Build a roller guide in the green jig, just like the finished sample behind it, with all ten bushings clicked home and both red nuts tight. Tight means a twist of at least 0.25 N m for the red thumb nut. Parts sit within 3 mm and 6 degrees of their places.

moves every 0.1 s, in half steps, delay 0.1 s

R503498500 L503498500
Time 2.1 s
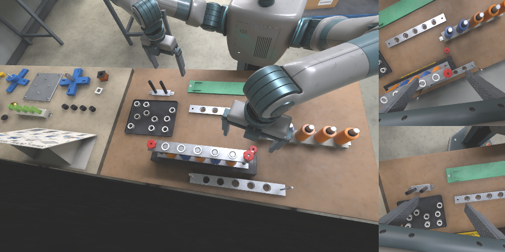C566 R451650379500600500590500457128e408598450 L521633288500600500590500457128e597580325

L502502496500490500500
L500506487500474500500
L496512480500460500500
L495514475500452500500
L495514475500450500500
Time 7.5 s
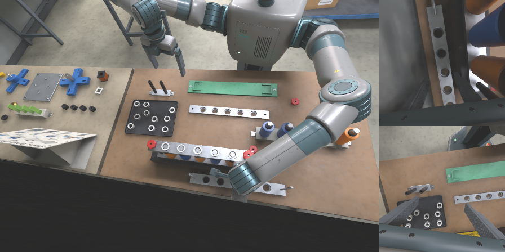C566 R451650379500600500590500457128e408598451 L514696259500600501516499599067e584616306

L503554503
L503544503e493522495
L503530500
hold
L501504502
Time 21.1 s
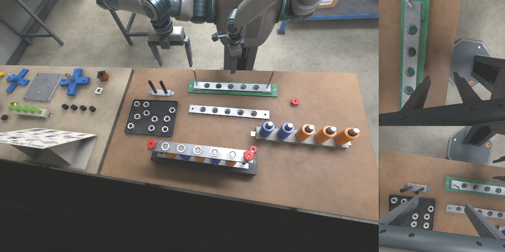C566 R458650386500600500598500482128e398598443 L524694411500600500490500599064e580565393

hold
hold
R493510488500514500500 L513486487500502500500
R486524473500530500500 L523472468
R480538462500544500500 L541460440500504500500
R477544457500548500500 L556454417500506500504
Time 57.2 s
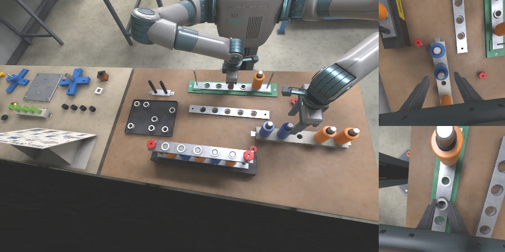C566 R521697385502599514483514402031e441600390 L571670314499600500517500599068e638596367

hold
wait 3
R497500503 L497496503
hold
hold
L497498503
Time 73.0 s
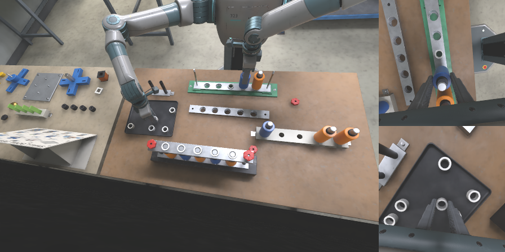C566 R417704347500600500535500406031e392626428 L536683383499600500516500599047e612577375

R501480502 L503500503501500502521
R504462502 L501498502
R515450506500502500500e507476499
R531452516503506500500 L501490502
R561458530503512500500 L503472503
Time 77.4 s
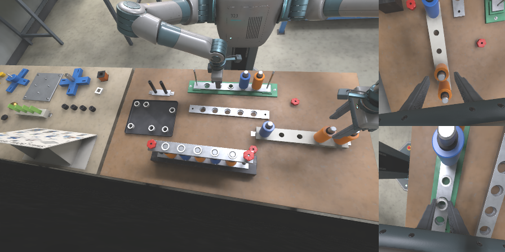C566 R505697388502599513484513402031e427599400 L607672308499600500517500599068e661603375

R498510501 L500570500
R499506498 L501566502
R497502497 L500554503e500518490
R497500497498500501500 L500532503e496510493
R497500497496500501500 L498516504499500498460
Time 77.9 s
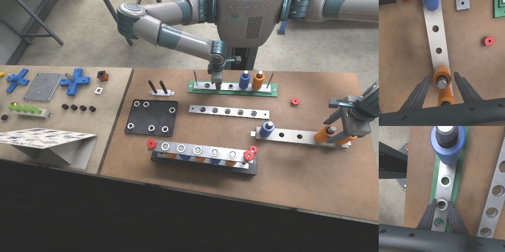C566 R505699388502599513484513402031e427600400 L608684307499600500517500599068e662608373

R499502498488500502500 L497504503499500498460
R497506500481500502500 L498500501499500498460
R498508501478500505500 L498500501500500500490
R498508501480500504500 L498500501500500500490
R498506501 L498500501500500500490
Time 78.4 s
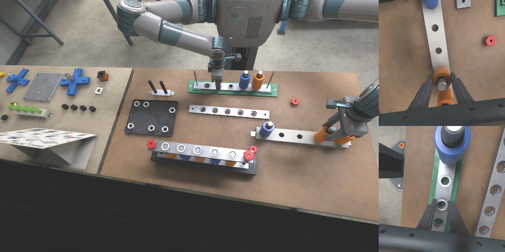C566 R505700388501600504484504401031e428598401 L608685308500600500517500599047e662609373

R498504501493500501510
R498502501497500500507
R498500504
R499496506
R498492504
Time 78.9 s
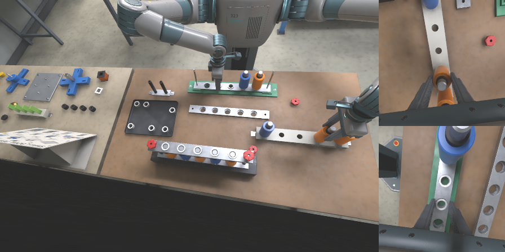C566 R505701388500600499484499401038e429597401 L608685308500600500517500599047e662609373

R500478503e500486510
R500466503
R500470503
R500484503500500500484
R498498501
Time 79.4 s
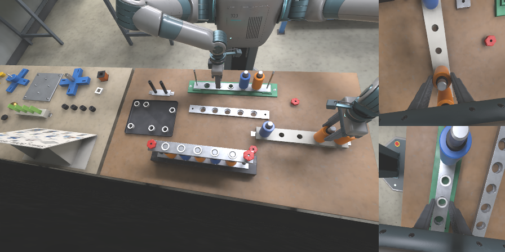C566 R505696388500600499484499401038e429594403 L608685308500600500517500599047e662608373

R498508501
R498518501
R498524501
R498530501
R500530503
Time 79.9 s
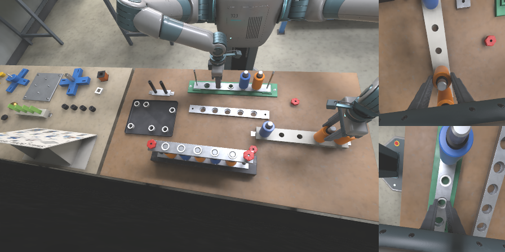C566 R505699388500600499484499401022e429595402 L608685308500600500517500599047e662608373

R500526503
R498522501
R498508501
R500494503e501494504
R500490503
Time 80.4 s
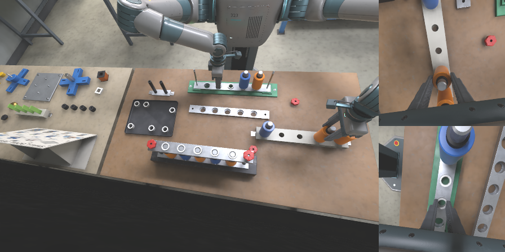C566 R505700388500600500484500401022e429596401 L608685308500600500517500599047e662609373

hold
hold
hold
hold
R498498501
R497496500500502500500 L498496501
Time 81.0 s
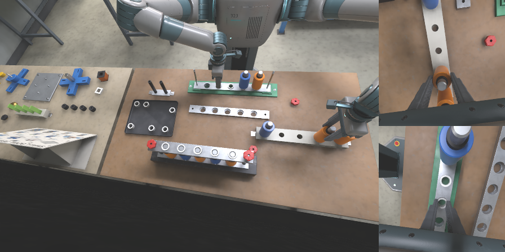C566 R505698388500600499484499401022e429595402 L608685308500600500517500599047e662609373

R489488496500506500500 L498478501
R477480488500512500500 L498458504
R452476473500520500500 L493444511
R424478459500528500500 L486442524
R400484448500536500500 L464450548
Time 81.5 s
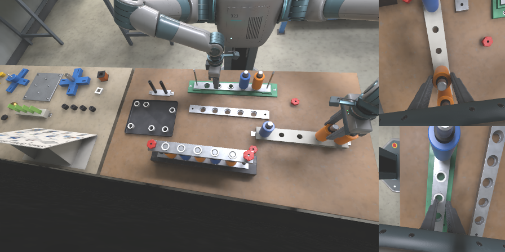C566 R499695384500600500475500403022e424595407 L607679309500600500517500599047e662606374

R385492436500542500521e425528557 L438460569
R377496433500544500500e431530554 L411470584e477464506
R375498429498544501500e440530550 L392478592e462460498
R375498429498544501500e446530544 L379484589e447458489
R373500428498544501500e452534537 L371490585e434460482
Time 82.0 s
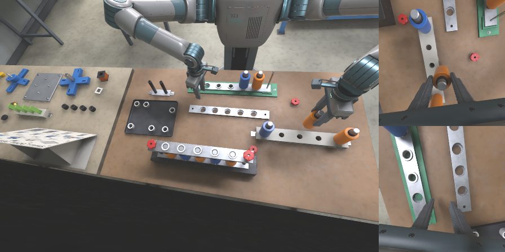C566 R478694372501600500450500413043e412600416 L593674322501600499517501599047e660601376

R373500428498546501500e450552528 L367492581e421460479
R373500428500546503500e457554520 L365494578e411462477
R373502428500546503500e467548514 L362494577e403464476
R375502429500544503500e478534508 L362496575e396466477
R376502428498544501500e487526503 L362496575e390468479
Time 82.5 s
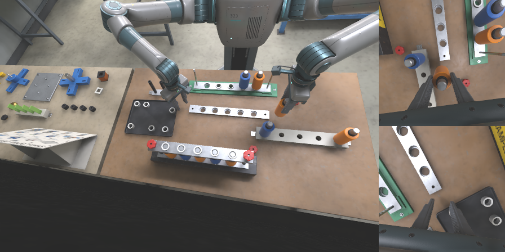C566 R454695358501600500426501433043e402609422 L566673337501600500517500599047e645592373

R376502428498544501500e486534496 L364498573e387470482
R376504428498546501500e490544488 L365500578e382472486
R378506427500546503500 L367500581e381474491
R380508430500544503500 L371500588e381474497
R390508435498540501500 L378500595e383474506
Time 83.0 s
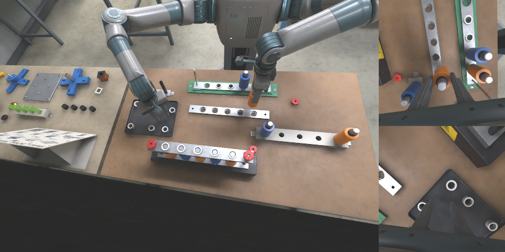C566 R429696343501600501409501458043e399616422 L539673352501600500517500599047e622585370

R410510447497534503500 L392502605e392474514
R434512461497526503500 L408504615e403474520
R464510475498516504500 L438506620e428472526
R484504487 L468508622e450472528
L497512603e475476523
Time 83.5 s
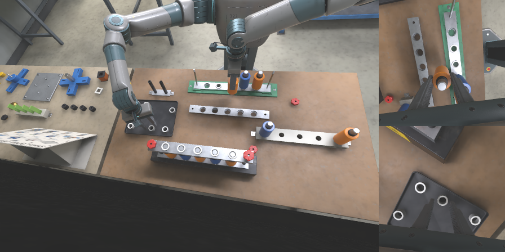C566 R413698334501600501403501477043e400619418 L520674373501600499516500599047e601579373

L512514581e490482516
L515512550e498492507
Le501498502
hold
hold
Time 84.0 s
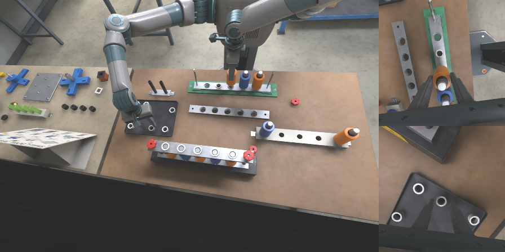C566 R413699334500600500403500477043e400619417 L521677386500600500517500599047e598575377

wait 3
L504496502
R506496501 L506498501
hold
L506498501
hold
hold
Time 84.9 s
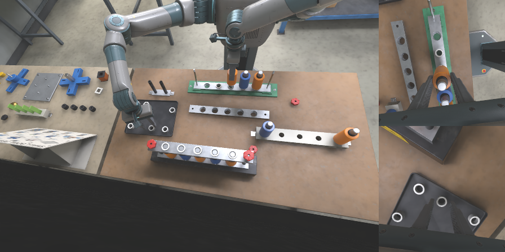C566 R414698334500600500403500477043e401619417 L521677386500600500517500599047e598575377

hold
R501510502 L500500503501500502500
R501522502499500498500 L500504503503500503500
R501530502 L498508501
R503528500 L498510501
R503518500 L500514503
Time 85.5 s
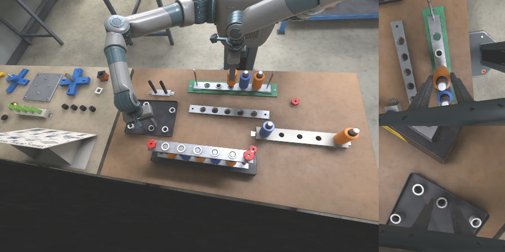C566 R413701334500600500403500477043e400621417 L521678386499600501517499599047e599576376

R503508503500500500460 L503518503
R503502503500500500460 L503520503
R503498503500500500469 L503522503
L503516503501500502500
L501512502
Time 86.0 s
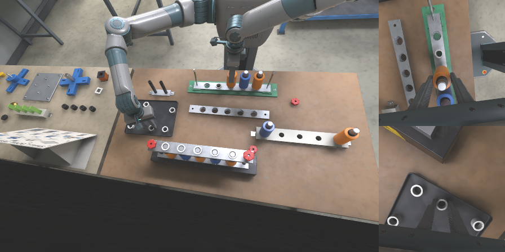C566 R414704334500600500403500477030e400622417 L521682386499600501516500599047e597577375

hold
hold
hold
R501480502 L503500503500500500521
R504462502 L503498503
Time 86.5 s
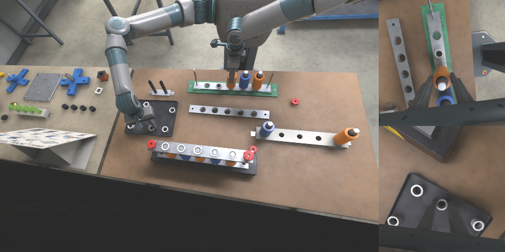C566 R414704334501600500403500477030e400622417 L521683386499600501517499599047e597578374

R517450502500494500500 L503496503
R535452505501486502500 L503492503
R567460515503474500500 L503474500
R594468529506464501500 L503452500
R614476544506458498500 L501428502e524480517
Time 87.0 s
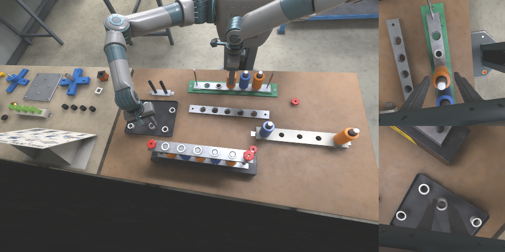C566 R418697334500600500404500471030e401619417 L521682386499600501517499599068e597578375

R624480556506454498500 L503416500e528476521
R624486569506452498500 L508424491e528482516
R623490577507452496500 L515442474e532494505
R620494586507452496500e507482499 L530462445500500500500e542510489
R615496589508452494500e507484499 L543478413e553524477
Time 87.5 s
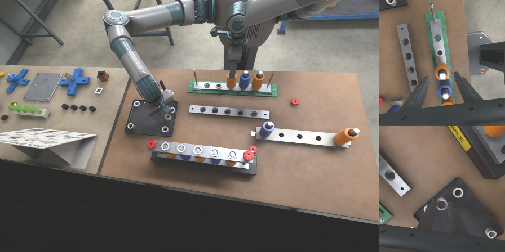C566 R441693345500600504417502444030e402615417 L521669384499600501517499599068e603574378

R612498595508450494500e506486501 L554488389e560536469
R608498600508450494500e506490498 L559496376e560542466
R605500603508450494500e509490495 L562498371e557544466
R602500605508452494500 L564502367e551546468
R600502606506452492500 L564502367
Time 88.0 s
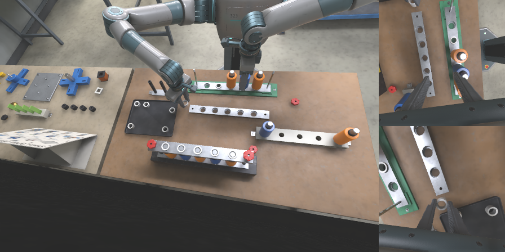C566 R463693363501600508441507420030e404611418 L531666364499600502517499599068e614580373

R600504606506452492500 L566504366
R598506603506452492500 L566506366
R593510597506456492500e530492465 L565508369496500498500
R576514580505462493500 L562510371
R560516560505472493500 L558512382
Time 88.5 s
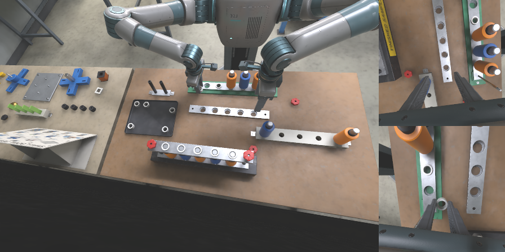C566 R483695385501599512473512404030e409609412 L544667334499600501517499599068e624591366

R538512536505482496500 L548516404e502534477
R521508519 L534520431
L520514458
hold
hold
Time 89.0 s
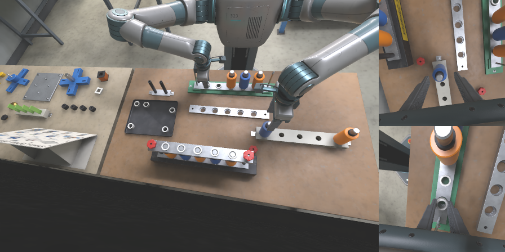C566 R489697391502599515483515403030e411609410 L552670318499600501517499599068e625595363

hold
L501500502
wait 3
L500498503
R498500501
hold
L500498503
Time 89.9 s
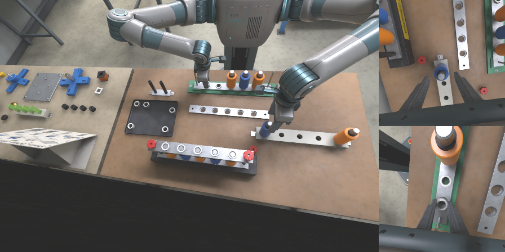C566 R489697391502599515483515403030e411609409 L552671317499600500517500599068e625596363

hold
R501498502
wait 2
R503502503497500500500 L500516500
R503508503 L502534499502500499500
R503510503 L502558499
R501508502499500498500 L502570499
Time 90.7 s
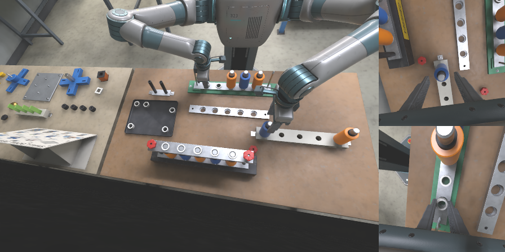C566 R489697391502599514483514402030e411609410 L552673317499600500517500599068e625597362

R500504500 L501566502
R500502497 L501554502
R500500497497500500500 L501532502
R500500497496500501500 L501518502498500501460
R500502500488500502500 L501506502498500501460
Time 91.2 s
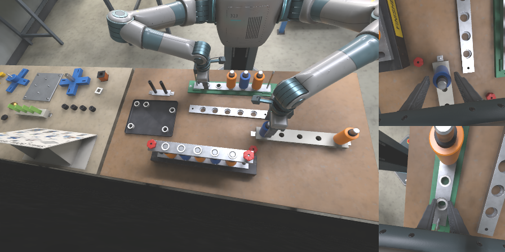C566 R489699390503599513484514402030e410610409 L552685317500600501517499599068e625603359

R500506500483500504500 L501500502500500500460
R500508500478500505500 L501498502500500500460
R501508502480500504500 L501498502500500500490
R501504502486500501500 L501498502500500500490
R501502502493500501510 L501498502500500500490
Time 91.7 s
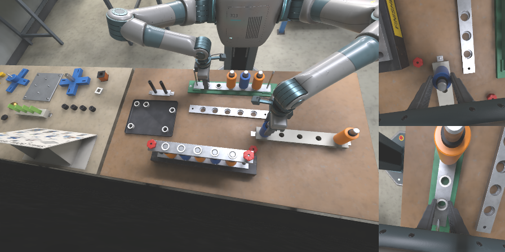C566 R489700391501600503483503401030e410609410 L552685317500600500517500599047e625603359

R501500502496500501508
Re503494500
R501498504 Le493496501
R501494504
R501478504
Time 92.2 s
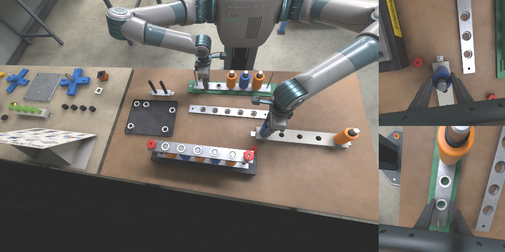C566 R489700391500600499483499401038e411608411 L552685317500600501517499599047e625603359

R501466502
R501468502
R501484502500500500484
R501498502
R501508502
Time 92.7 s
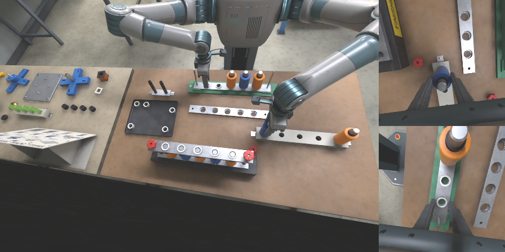C566 R489696391500600499483499401031e411606412 L552685317500600500517500599047e625602359

R501516502
R501524502
R501530502
R501530502
R501526502
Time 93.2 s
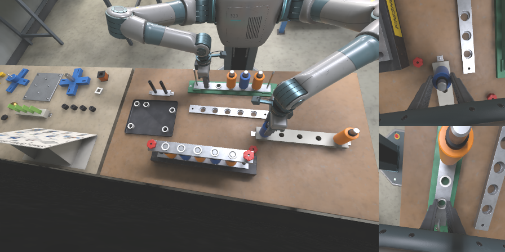C566 R489699391500600499483499401022e411608411 L552685317500600500517500599047e625602359

R501522502
R500508503e502500499
R500494503
R500490503
hold
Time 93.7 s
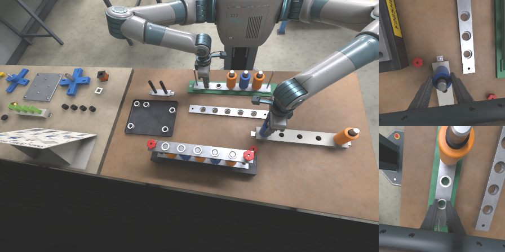C566 R489700391500600500483500401022e411607411 L552685317500600501517499599047e624602359

hold
hold
hold
hold
R492482481 L500476503
R481466461 L500456503
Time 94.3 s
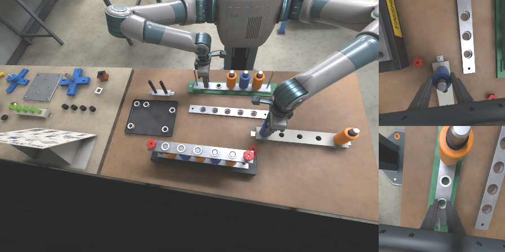C566 R489698391500600499483499401022e411607412 L552685317500600501517500599047e625602359

R458450436 L495442509
R436440426500500500516 L487440521
R410436432e458506556 L463450546
R390434448e449508570 L440460572
R376438478e440514588 L418472593
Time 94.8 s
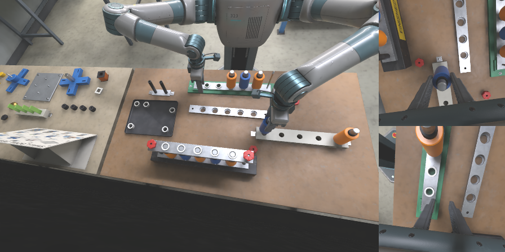C566 R481690380500600500483500401038e406607418 L550677319500600500517500599047e624598362

R367442505e435524600 L407480605
R366448532e432536610 L401488613
R367454550e434540619 L398490615
R370462563501500502500 L400494618
R376468566 L400496618
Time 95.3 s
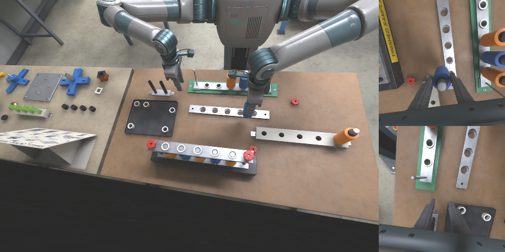C566 R455679380501600499484499401038e392612438 L532673339500600500517500599047e612590365

R389478557 L404498620e410470522
R407486541 L407500623e408470527
R432500517 L415502627e409470534
R456510500 L423504630e413472536
R478512492 L440506632e424472537
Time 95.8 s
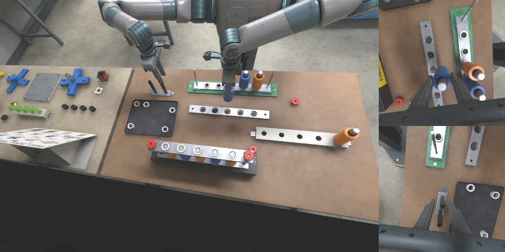C566 R432675389501600500484500401038e384623458 L511673365500600500517500599047e591582371

L458510628e437474536
L482514608
L501518580
L508514545
L508508522
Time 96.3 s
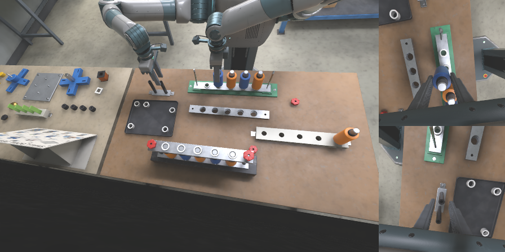C566 R430676388501600500484500401038e384623457 L504676386500600500517500599047e583578377

hold
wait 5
R504496502
L503496500
hold
hold
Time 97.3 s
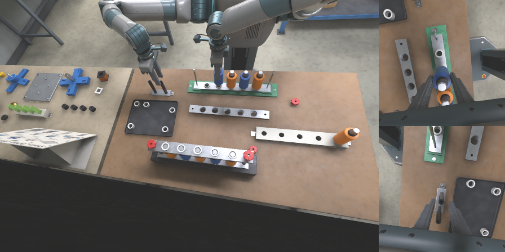C566 R430676388500600500484500401038e384623457 L505677388500600501517500599047e583578377

hold
R504518502 L503500503
R505538503 L503504503501498502500
R504554505 L503508503
R503552503 L501510502
R503536503 L501514502
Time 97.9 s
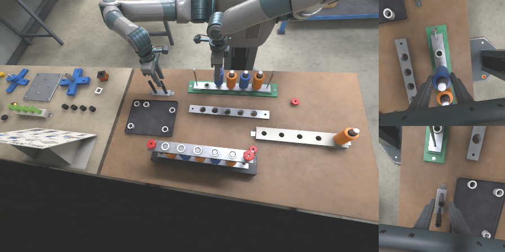C566 R431681388500600500484500401038e383625457 L505678388500600501516499599047e583578376

R503518503498500501462 L503518503
L503520503
R501500502 L503520503
L501516502
L501510502
